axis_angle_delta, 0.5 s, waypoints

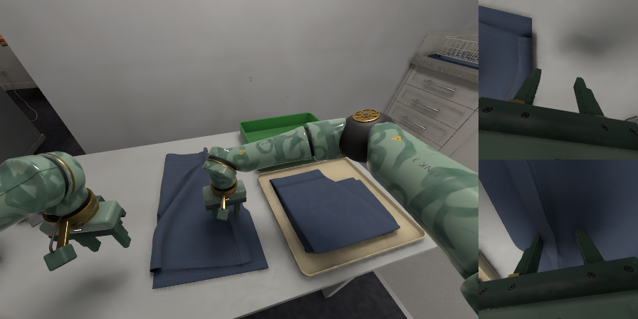R 507 -66 17, -1 0 -100, 0 100 0, 54. L 444 204 112, 1 0 -100, 13 99 0, 54. Base. Head -15 42. Camera 192 -22 526, 72 -19 -67, -26 -97 0

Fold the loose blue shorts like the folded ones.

right position: -0.1 -0.4 0.0; rotation: -0.14 -0.99 0.08 0.4; gripper: 3.2
left position: 0.0 0.0 0.0
base: 0.0 0.0 0.0
